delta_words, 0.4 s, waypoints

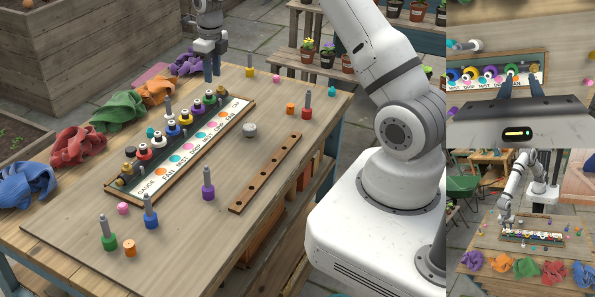R -55 621 1171, 0 100 -1, 53 1 85, 34. Base. Camera 752, -2 61 80, 100 4 0

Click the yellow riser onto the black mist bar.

R right 81 up 2 away 143 tipaway 0 B500500500
